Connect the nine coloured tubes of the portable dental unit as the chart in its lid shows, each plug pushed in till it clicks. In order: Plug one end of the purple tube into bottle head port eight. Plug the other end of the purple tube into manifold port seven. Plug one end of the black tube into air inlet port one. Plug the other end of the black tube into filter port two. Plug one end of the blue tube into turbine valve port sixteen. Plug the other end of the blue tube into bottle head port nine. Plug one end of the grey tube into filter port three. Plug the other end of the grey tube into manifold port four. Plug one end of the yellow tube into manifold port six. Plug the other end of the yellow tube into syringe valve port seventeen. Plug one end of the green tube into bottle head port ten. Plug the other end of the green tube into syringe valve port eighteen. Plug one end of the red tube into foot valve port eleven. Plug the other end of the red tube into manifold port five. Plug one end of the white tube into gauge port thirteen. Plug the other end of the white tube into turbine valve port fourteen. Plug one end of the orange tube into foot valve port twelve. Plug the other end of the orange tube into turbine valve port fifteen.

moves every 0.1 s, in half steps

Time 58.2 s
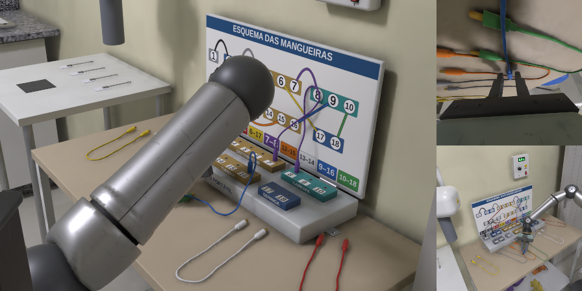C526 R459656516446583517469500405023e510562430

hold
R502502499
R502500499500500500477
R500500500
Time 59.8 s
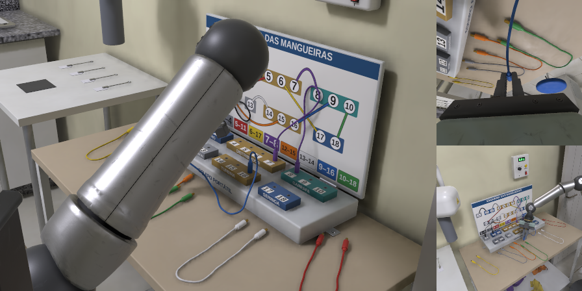C526 R473632514462589525478518404010e506546419

R597442488528480448500
R606454487526478445500e469444446
R611464487522478443500e467454454
R614468488519478440500e462458464
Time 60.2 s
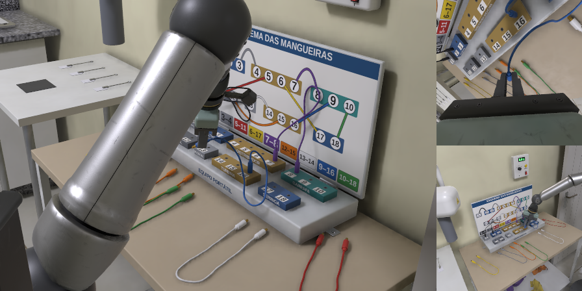C526 R497622512495592539507539408010e499533407

R614476488515478438500
R616482487511480439500
R617488488507482437500
R617492488503482435500
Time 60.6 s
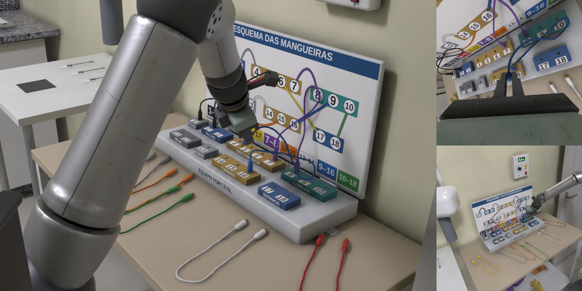C526 R523619509531582547540534415010e490526403

R613494489500484437500
R608498490498488441500
R597508491495490448500
R588520493492492453500
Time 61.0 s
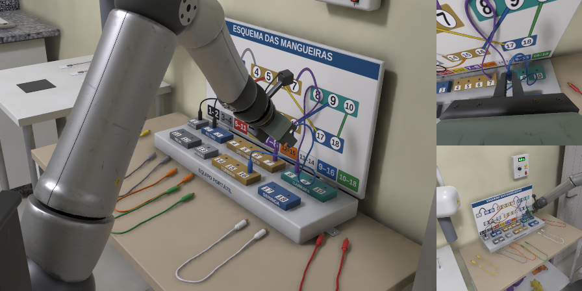C526 R546619506557565549558510419010e483526410

R572532495496496465500
R553544500500498480500
R534548499498500491500
R516544501
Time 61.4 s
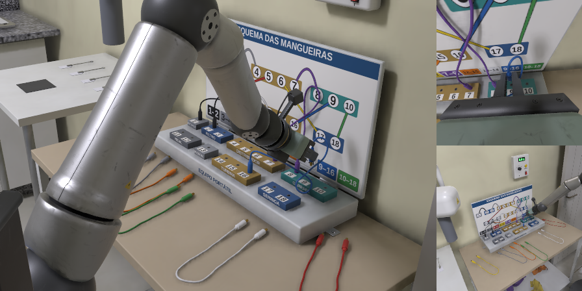C526 R556627506565558549560500420010e489532416

R504530499
hold
hold
hold
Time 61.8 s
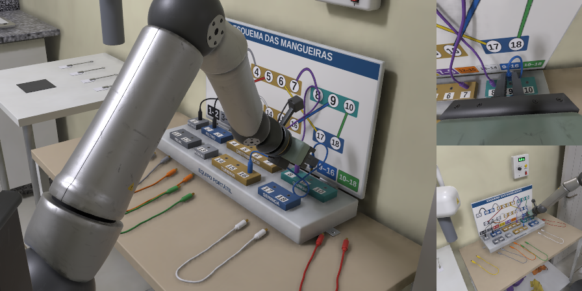C526 R556631506565558549560500420010e491534417

R500512500498500501500
R500520500497498502500
R501522502e515512503
R500518500e515512503
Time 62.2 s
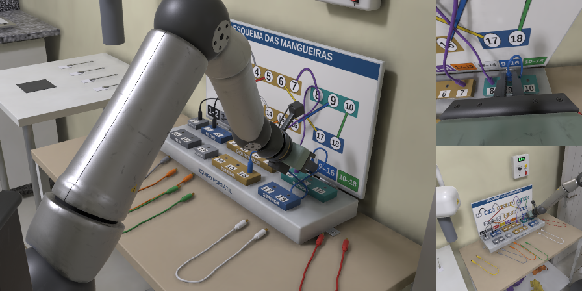C526 R556635506564559549560500420010e493536418

R500516500e511510504
R498516501
R500516500
R500516500
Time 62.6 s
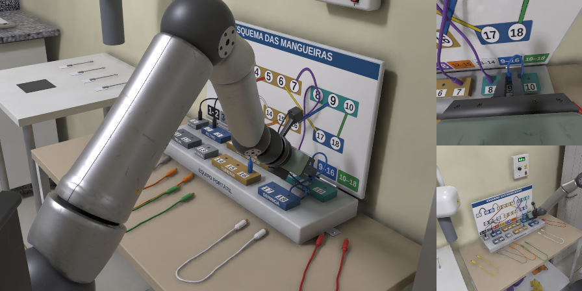C526 R556637506564559549560500420010e495538419

R500518500
R500518500
R500520500
R500522500
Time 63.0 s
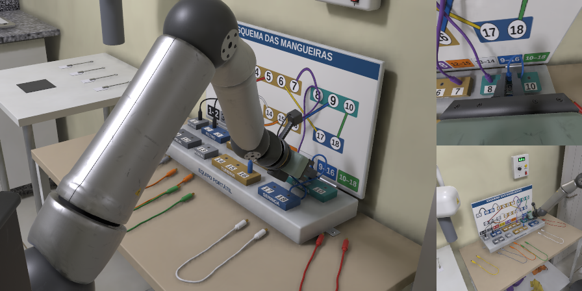C526 R556639506565558549560500420010e496539419

R500522500
R500514500
R499506498
R499500498
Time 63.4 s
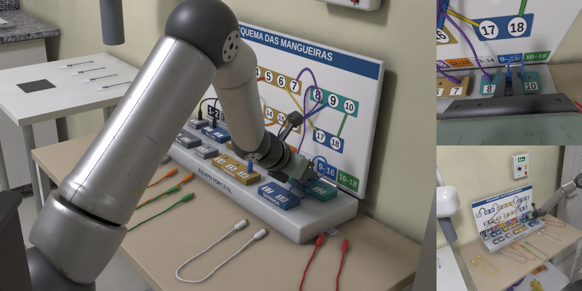C526 R557640506565558549561500420010e496539420

hold
R497498500
hold
hold
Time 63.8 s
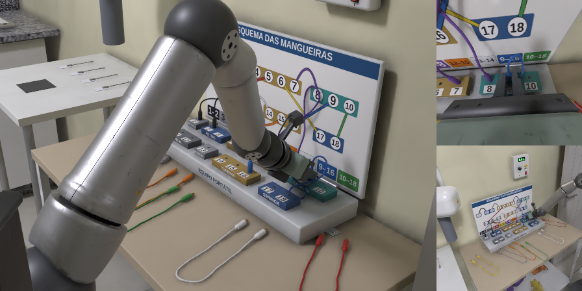C526 R557640506564559549560500420010e496539420

R499498498500500500514
hold
hold
hold
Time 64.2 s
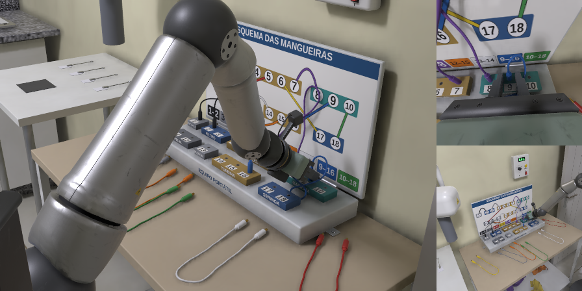C526 R556639506564559549560500420024e496539420

R496494498500500500504
R487478493
R474464490
R463452491
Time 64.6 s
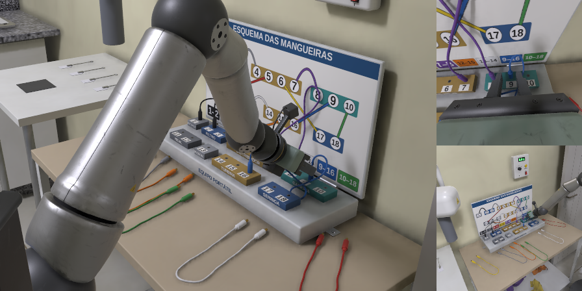C526 R552634504564559549560500420028e493535417

R446450499498498501500
R426452509497494502500
R409462522495490504500
R397474536495486504500
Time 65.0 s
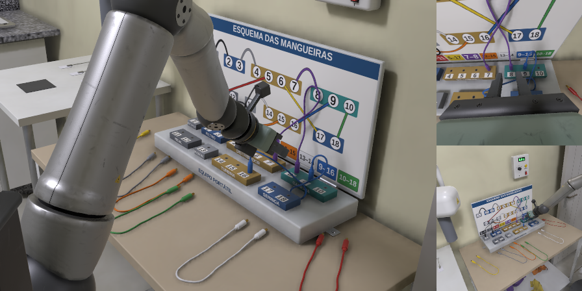C526 R534624507560561551565499424028e481527414

R390486547495484504500e468490504
R389494553495484504500
R389500553494482505500
R387506554494482505500
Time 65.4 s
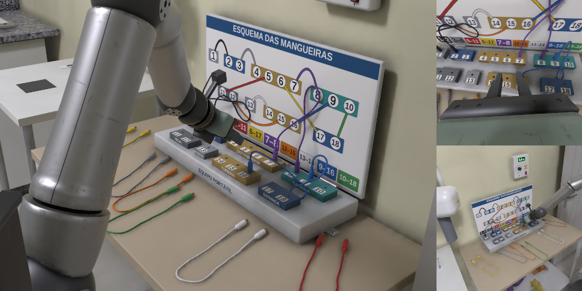C526 R513623517552565555574498432028e474526416

R389510553495482504500
R387514554498482504500
R391520551498482504500
R392524553495482504500e489526541
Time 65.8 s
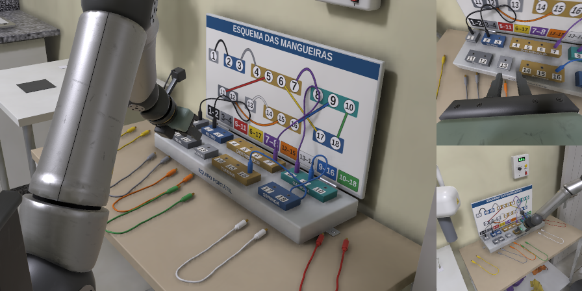C526 R485627530541568560583499444028e469529424

R398530551495482504500e491530545
R405534548498484504500e488532547
R422538543500488503500e488536547
R442542539500492503500
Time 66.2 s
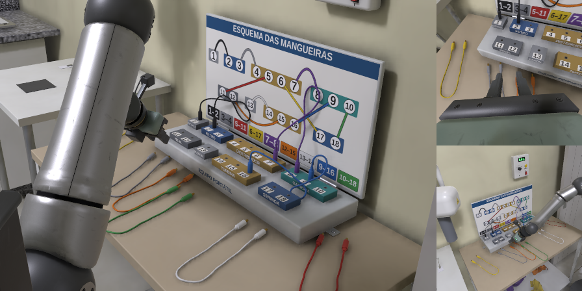C526 R466635541533571563588500453028e467537434

R463542534500494500500
R482540526
R495530516
hold
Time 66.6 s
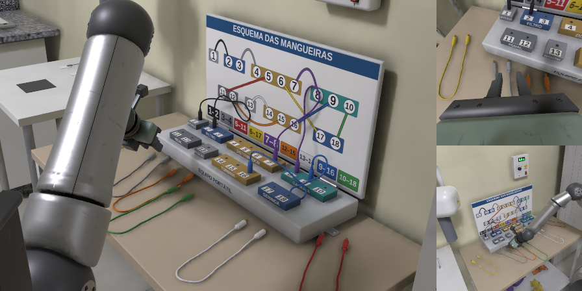C526 R462642546532571563589499455028e465544442

hold
hold
hold
R506506511501500502495
R510516523
